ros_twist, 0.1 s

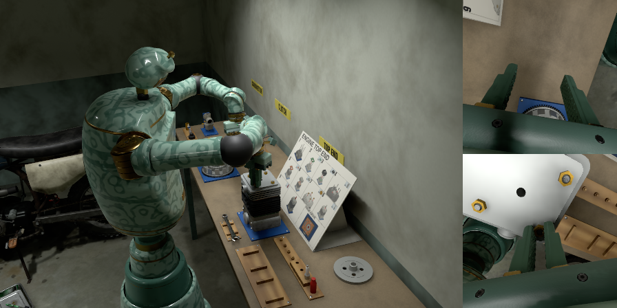R 418 -33 209, 0 0 -100, 80 -60 -1, 12. L 370 251 207, 7 -20 -98, -97 -26 -1, 56. Base. Camera 380 -1330 976, -3 89 -45, 100 0 -6

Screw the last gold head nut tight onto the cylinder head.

right_twist: {linear: {x: 0.000, y: 0.000, z: 0.000}, angular: {x: 0.02, y: 0.00, z: -2.26}}
right_gripper: {position: 0.008}
left_twist: {linear: {x: 0.000, y: 0.000, z: 0.000}, angular: {x: 0.00, y: 0.00, z: 0.00}}
left_gripper: {position: 0.056}
cmd_vel: {linear: {x: 0.000, y: 0.000}, angular: {z: 0.00}}
